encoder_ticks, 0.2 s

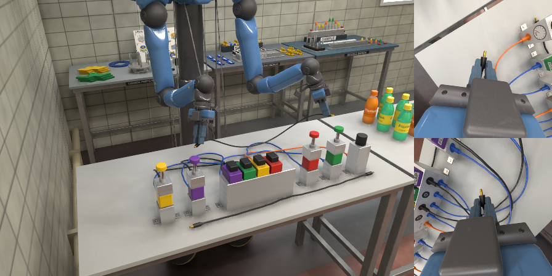R joints -19 1 120 -22 -105 62, 474 -165 1013, 35 -26 -90, -76 -64 -11, 13. L joints 22 8 115 -15 -103 23, 476 438 1032, 22 36 -91, 78 -62 -5, 13. Torso joints 779. Base. Camera 1564 -518 1629, -83 30 -47, 35 94 -2
1831,2060,3414,1797,855,2749,13,2302,2143,3359,1881,881,2306,13,779,0,0,2048

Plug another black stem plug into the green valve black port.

1825,2098,3370,1821,878,2664,0,2284,2154,3351,1921,899,2248,0,779,0,0,2048
